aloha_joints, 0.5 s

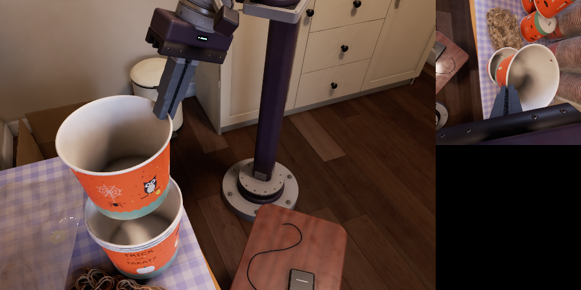R joints -6 46 9 73 -35 47 -25, 704 -8 308, 37 -24 -90, 76 -48 44, 4. Camera 1074 242 666, -65 -28 -70, -40 92 1
[-0.106, 0.812, 0.158, 1.270, -0.604, 0.819, -0.439, 0.04]

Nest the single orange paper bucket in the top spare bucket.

[-0.104, 0.847, 0.185, 1.205, -0.611, 0.833, -0.481, 0.00]
